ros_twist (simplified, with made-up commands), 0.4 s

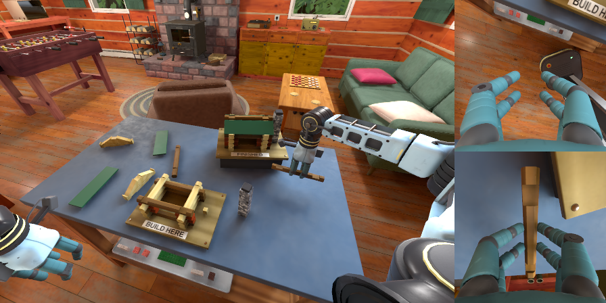R 445 -448 67, 0 0 -100, 72 -69 0, 16, tips 19 -16 130, 19 17 131, -19 16 131, -19 -16 131. L 380 243 140, 0 0 -100, -37 -93 0, 31, tips 18 24 131, 19 -23 131, -19 -24 131, -19 24 131. Base. Head -23 42. Camera 129 -34 573, 68 -29 -67, -39 -92 0

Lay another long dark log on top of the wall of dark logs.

right_twist: {linear: {x: 0.052, y: 0.213, z: 0.056}, angular: {x: 0.00, y: 0.00, z: 0.04}}
right_gripper: {position: 0.001}
right_thumb: {thumb_x: 0.000, thumb_y: 0.000, thumb_z: 0.000}
right_index: {index_x: 0.000, index_y: 0.000, index_z: 0.000}
right_middle: {middle_x: 0.000, middle_y: 0.000, middle_z: 0.000}
right_ring: {ring_x: 0.000, ring_y: 0.000, ring_z: 0.000}
left_twist: {linear: {x: 0.001, y: 0.000, z: -0.001}, angular: {x: 0.00, y: 0.00, z: 0.00}}
left_gripper: {position: 0.031}
left_thumb: {thumb_x: 0.000, thumb_y: 0.000, thumb_z: 0.000}
left_index: {index_x: 0.000, index_y: 0.000, index_z: 0.000}
left_middle: {middle_x: 0.000, middle_y: 0.000, middle_z: 0.000}
left_ring: {ring_x: 0.000, ring_y: 0.000, ring_z: 0.000}
cmd_vel: {linear: {x: 0.000, y: 0.000}, angular: {z: 0.000}}
head: {pan: 0.00, tilt: 0.00}
